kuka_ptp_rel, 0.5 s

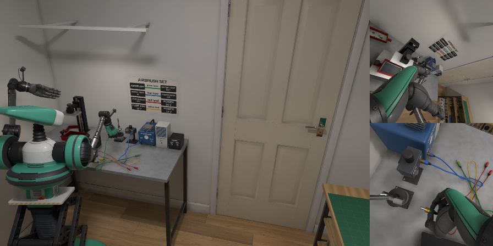R joints 63 -12 12 78 -29 -114 106, 660 -223 98, 45 38 -81, -32 -78 -55, 2, tips 18 34 106, 18 56 108, 6 45 63, -10 43 56, -22 41 51. L joints 95 22 -12 107 90 -98 116, 403 31 548, -24 -96 -15, -89 16 43, 96, tips 15 12 123, 21 -106 124, 4 -106 125, -13 -107 122, -28 -104 102. Torso joints 171. Base. Camera -1251 -783 1097, 91 -1 -42, -1 -100 0

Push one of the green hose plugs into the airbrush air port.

R: PTP_REL {A1 4.69, A2 5.72, A3 -3.87, A4 -10.63, A5 8.34, A6 3.89, A7 4.56}
R: GRIP(0.0)
R: SET_thumb({thumb_x -0.2, thumb_y 3.0, thumb_z -0.7})
R: SET_index({index_x 0.6, index_y -3.4, index_z -2.1})
L: PTP_REL {A1 -0.16, A2 0.05, A3 0.07, A4 0.12, A5 0.03, A6 0.00, A7 -0.01}
